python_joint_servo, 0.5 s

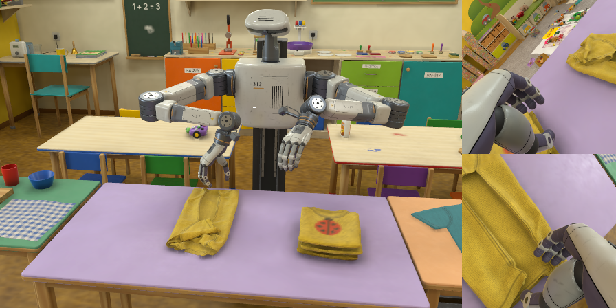R joints 82 41 -93 119 64 -103 144, 471 -162 65, -3 24 -97, 42 -88 -23, 51, tips 15 13 124, 21 78 125, 4 79 125, -13 81 122, -28 79 110. L joints 79 46 -76 116 48 -62 51, 578 89 181, 23 -11 -97, -87 41 -26, 40, tips 15 -21 124, 21 -76 125, 4 -77 125, -13 -77 121, -27 -78 110. Torso joints 578. Camera 1933 89 752, -92 -13 -37, -13 99 -1
right.servo_j([1.435, 0.713, -1.615, 2.080, 1.112, -1.801, 2.505])
right.gripper.move(0.051)
right.move_thumb(0.015, 0.013, 0.124)
right.move_index(0.021, 0.078, 0.125)
right.move_middle(0.004, 0.079, 0.125)
right.move_ring(-0.013, 0.081, 0.122)
right.move_little(-0.028, 0.079, 0.110)
left.servo_j([1.386, 0.801, -1.334, 2.032, 0.833, -1.085, 0.889])
left.gripper.move(0.040)
left.move_thumb(0.015, -0.021, 0.124)
left.move_index(0.021, -0.076, 0.125)
left.move_middle(0.004, -0.077, 0.125)
left.move_ring(-0.013, -0.077, 0.121)
left.move_little(-0.027, -0.078, 0.110)
torso.move(0.578)

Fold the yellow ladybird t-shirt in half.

right.servo_j([1.490, 0.831, -1.663, 2.173, 1.026, -1.721, 2.277])
right.gripper.move(0.038)
right.move_thumb(0.015, 0.020, 0.124)
right.move_index(0.021, 0.074, 0.125)
right.move_middle(0.004, 0.075, 0.125)
right.move_ring(-0.013, 0.077, 0.122)
right.move_little(-0.028, 0.078, 0.110)
left.servo_j([1.378, 0.754, -1.341, 2.047, 0.839, -1.137, 0.940])
left.gripper.move(0.042)
left.move_thumb(0.015, -0.018, 0.124)
left.move_index(0.021, -0.075, 0.125)
left.move_middle(0.004, -0.075, 0.125)
left.move_ring(-0.013, -0.076, 0.121)
torso.move(0.579)
